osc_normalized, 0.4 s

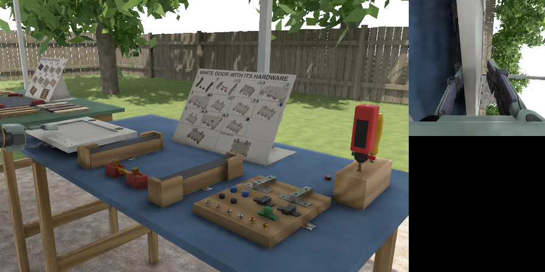R 786 341 46, 99 0 -12, 12 0 99, 42. Base. Camera 327 -890 360, 68 68 -26, 71 -71 0

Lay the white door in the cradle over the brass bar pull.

[-0.014, -0.001, 0.007, 0.001, -0.087, 0.000, 0.83, 0.000, 0.000, 0.000]
